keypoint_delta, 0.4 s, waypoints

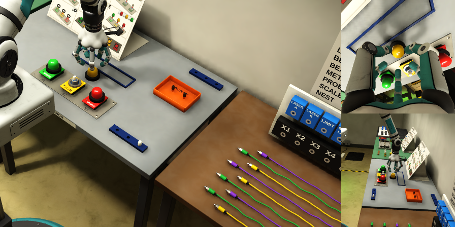R -144 1132 1321, 0 100 -1, -55 -1 -84, 58, tips 0 -37 146, 35 -11 146, 22 30 147, -22 30 147, -35 -12 147. Base. Camera 1214, 10 72 69, 99 -13 0

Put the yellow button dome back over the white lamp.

R500531501494499489507500510t500506500i495501500m496494500r504495500l506503500
